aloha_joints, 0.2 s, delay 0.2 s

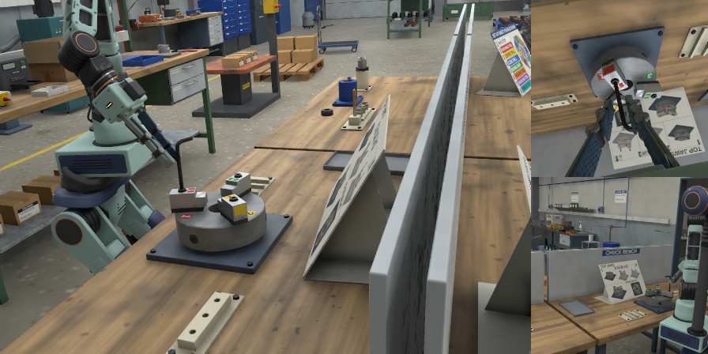R joints 55 9 -18 122 53 47 -104, 317 -374 207, 60 -6 -80, 9 100 -1, 24. Torso joints 327. Base. Camera 702 -1385 540, -16 92 -35, 99 14 -7
[0.962, 0.158, -0.307, 2.127, 0.933, 0.820, -1.820, 0.17, 0.327, 0.000, 0.000, 0.000]

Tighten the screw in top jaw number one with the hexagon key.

[0.723, 0.203, -0.329, 1.833, 0.219, 1.035, -1.056, 0.00, 0.327, 0.000, 0.000, 0.000]
